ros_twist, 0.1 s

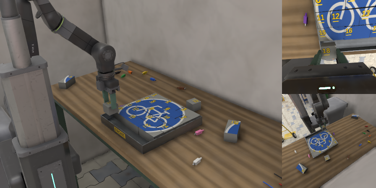R 8 -334 948, 0 1 -100, -100 -9 0, 48. Camera -1097 134 1555, 79 -44 -43, -52 -85 -7

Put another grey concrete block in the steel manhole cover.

twist: {linear: {x: -0.009, y: 0.005, z: -0.050}, angular: {x: 0.00, y: 0.00, z: 0.00}}
gripper: {position: 0.038}
